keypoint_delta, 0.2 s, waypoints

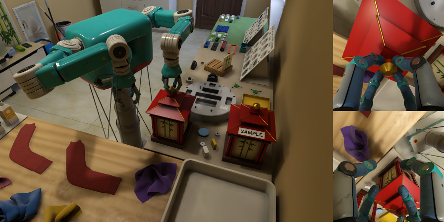R -166 529 669, 0 100 0, 36 0 93, 52, tips 0 -33 123, 33 0 123, 0 33 123, -33 0 123. L 10 577 803, 0 100 0, 57 0 82, 22, tips 0 17 123, 17 0 123, 0 -18 123, -18 0 123. Base. Camera 872, -2 66 75, 100 2 0

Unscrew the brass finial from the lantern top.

R500500500498500495501500504t500500501i500500500m500500500r500500500 L500499499493500487507500514t500496499i494500498m500506498r506500498 B500500500
